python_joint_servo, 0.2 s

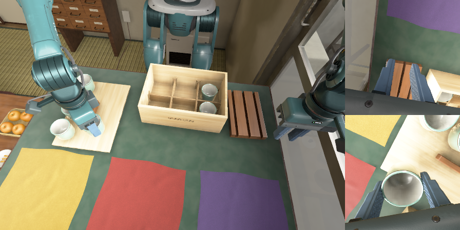R joints 80 23 -97 54 -92 76 -102, 598 -203 858, 0 -1 -100, -73 -68 0, 59. L joints 86 38 -96 57 -88 81 -161, 593 324 923, 0 0 -100, 0 -100 0, 26. Torso joints 419. Base. Camera 828 56 1342, -52 -5 -85, -12 99 2
right.servo_j([1.393, 0.409, -1.685, 0.941, -1.604, 1.327, -1.779])
right.gripper.move(0.059)
left.servo_j([1.505, 0.663, -1.673, 1.003, -1.538, 1.418, -2.805])
left.gripper.move(0.026)
torso.move(0.419)
base.move(0.000, 0.000, 0.000)

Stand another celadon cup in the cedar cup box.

right.servo_j([1.455, 0.434, -1.674, 1.053, -1.594, 1.391, -1.698])
right.gripper.move(0.049)
